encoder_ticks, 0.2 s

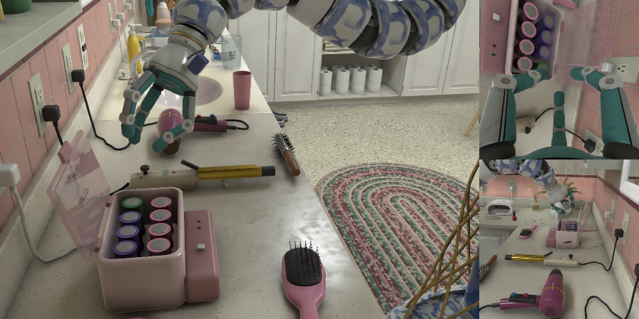R joints 12 7 -18 26 -8 -30 16, 876 -65 187, 58 34 -74, 77 -53 36, 40, tips 0 -28 146, 24 14 147, -25 14 147. Torso joints 731. Camera 987 580 458, -35 -83 -44, -92 39 0
2181,2132,1845,2339,1956,1705,2235,40,0,-28,146,24,14,147,-25,14,147,731

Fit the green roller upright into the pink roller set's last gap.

2181,2127,1843,2356,1960,1684,2230,40,0,-28,146,24,14,146,-25,14,147,731
